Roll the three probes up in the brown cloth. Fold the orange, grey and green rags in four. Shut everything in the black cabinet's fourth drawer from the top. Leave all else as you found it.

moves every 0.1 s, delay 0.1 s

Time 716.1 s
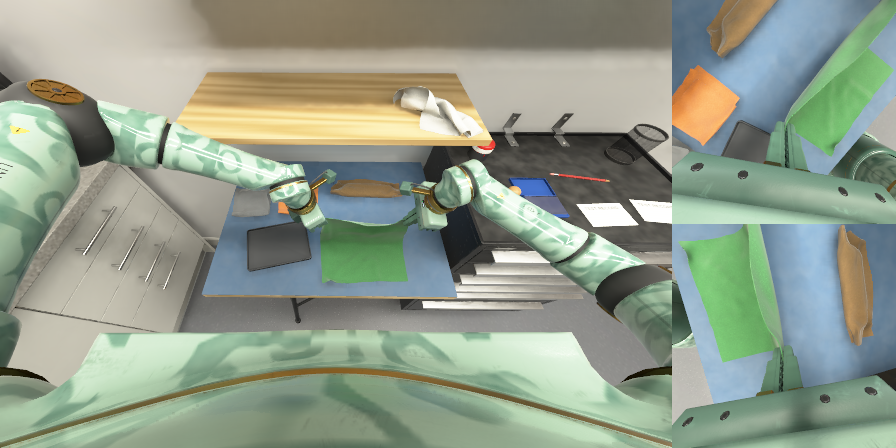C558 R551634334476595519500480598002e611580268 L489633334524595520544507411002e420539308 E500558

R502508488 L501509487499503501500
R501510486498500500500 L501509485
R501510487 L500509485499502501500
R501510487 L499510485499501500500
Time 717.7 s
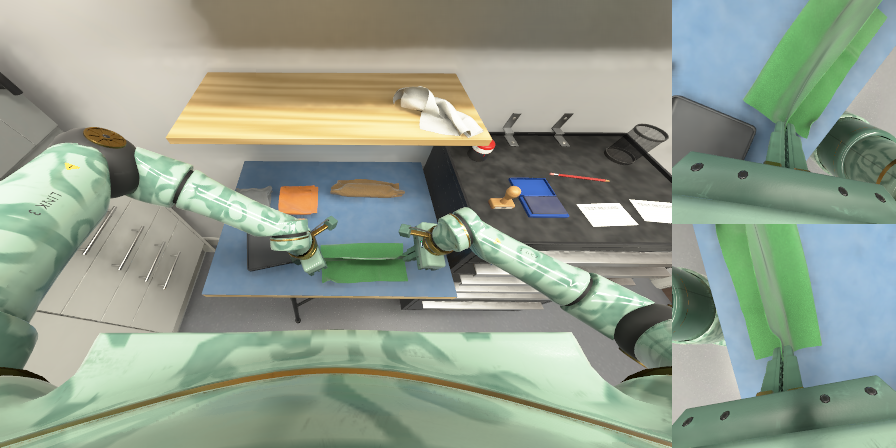C558 R552651313476596513501487599002e614585255 L489651311524596512540502408002e420552306 E500558

R500511489498500500500 L500511486499500500500
R500511489 L500511487498500500500
R500511489499500500500 L500512487
R500511490499500499500 L500511488499500500500
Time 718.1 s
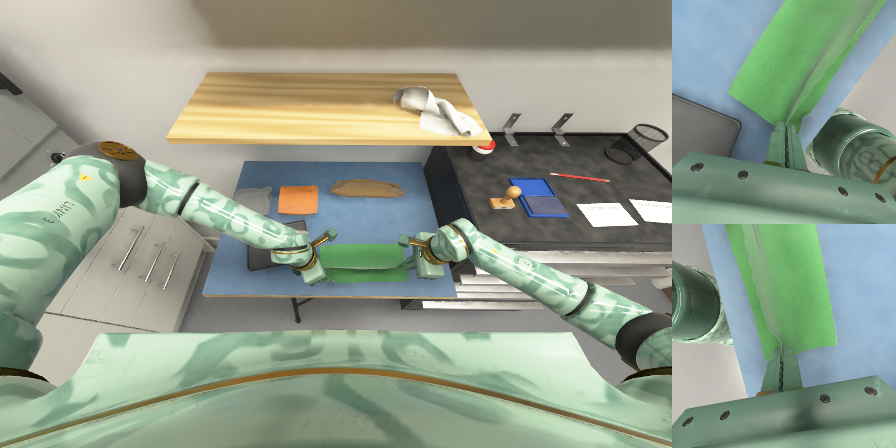C558 R552656309476596511501489599002e614587252 L489656306524597510540500408002e421556305 E500558

R500512490498500499500 L500511488
R499510492499500500500 L500509490499500500500
R499506494 L500507493
R500503497 L499504496
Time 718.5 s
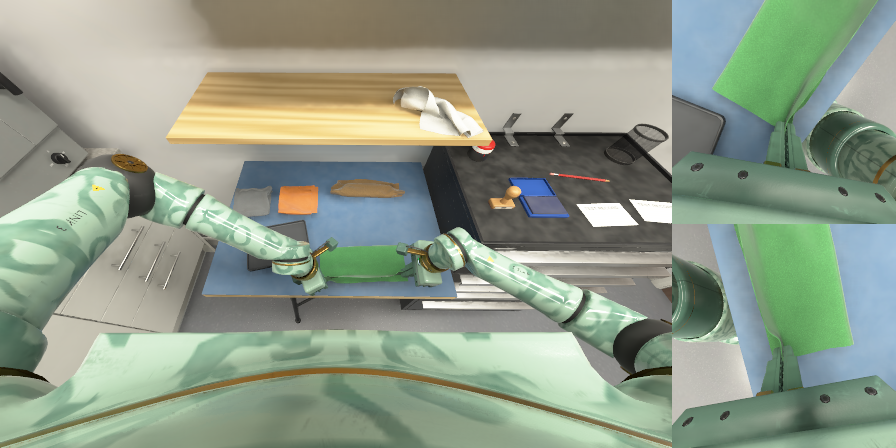C558 R552660305476597509501491600002e613588250 L490660301524597509540499408002e421560304 E500558

hold
hold
hold
R500500500499500500510 L501500500499501500510
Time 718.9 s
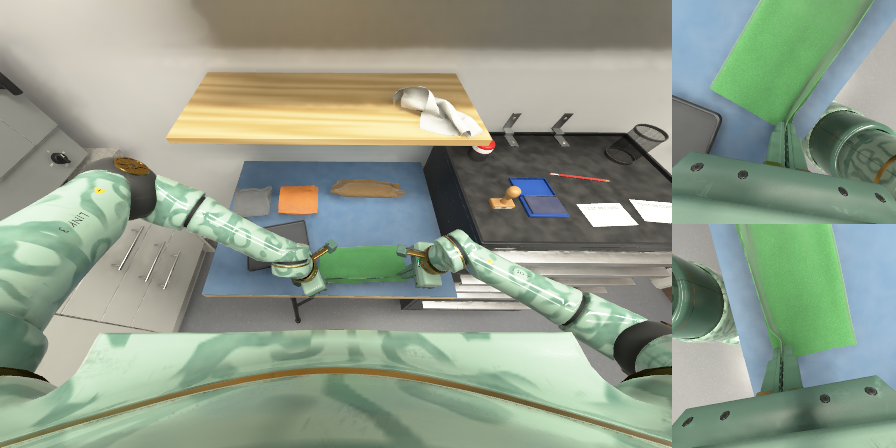C558 R552661305476597509501491600002e613588250 L489661300524597509540498408002e421561303 E500558

R500501499498500500500 L501500501499502500500
R500501499497500500500 L500501501499504500500
R500501500497500500506 L500501500499506500506
R500501500497500500500 L500501500498505500500
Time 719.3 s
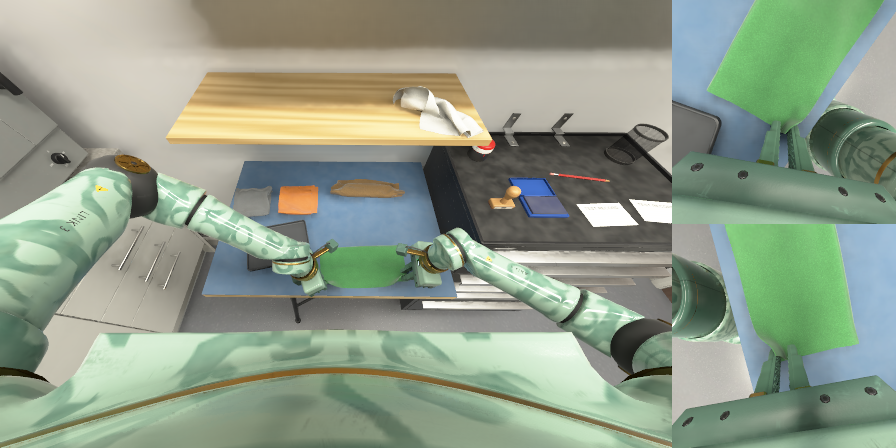C558 R552661305476597506501494600018e613588251 L489661301524597506536497407018e422561304 E500558

R500501499498500500504 L500501500498502500504
R501501499498500500500 L500501499498501500500
R500502498498500500500 L500501498498500500500
R500502498498500500500 L500501498498500500500
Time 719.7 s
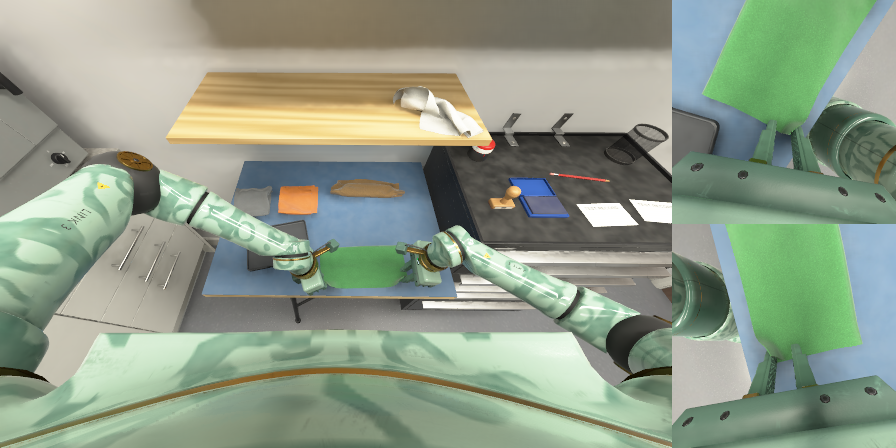C558 R552662304476597503501497600022e612588252 L489662301525597503532494406022e423560305 E500558

hold
hold
R500500500500500500503 L500500500500500500503
hold
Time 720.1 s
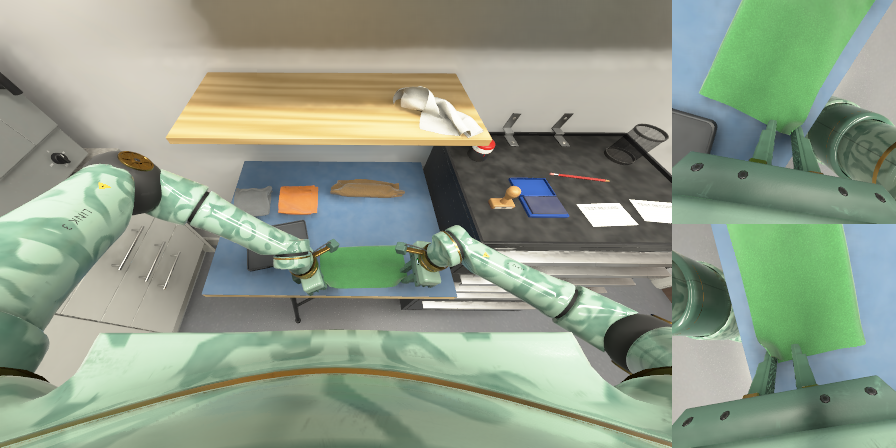C558 R552662304476597502501499600023e612589252 L489662300524597501533493406023e424560305 E500558

L500500500500500500497
R500499500500500500497
L500499499
hold
